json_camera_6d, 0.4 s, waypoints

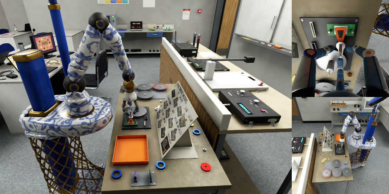R -101 94 1147, 1 88 47, -89 -21 40, 38, tips 0 -27 146, 23 14 146, -23 13 146. Base. Camera 1512, 0 -88 -47
{"arm": {"position": [-0.101, 0.094, 1.147], "rotation": [-0.451, 0.425, -0.784, -0.892, -0.205, 0.402], "gripper": 0.038, "thumb": [0.000, -0.027, 0.146], "index": [0.023, 0.014, 0.146], "middle": [-0.023, 0.013, 0.146]}, "base": [0.000, 0.000, 0.000]}

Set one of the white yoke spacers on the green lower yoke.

{"arm": {"position": [-0.101, 0.058, 1.127], "rotation": [-0.451, 0.423, -0.786, -0.892, -0.209, 0.400], "gripper": 0.040, "thumb": [0.000, -0.027, 0.146], "index": [0.024, 0.014, 0.147], "middle": [-0.024, 0.014, 0.147]}, "base": [0.000, 0.000, 0.000]}
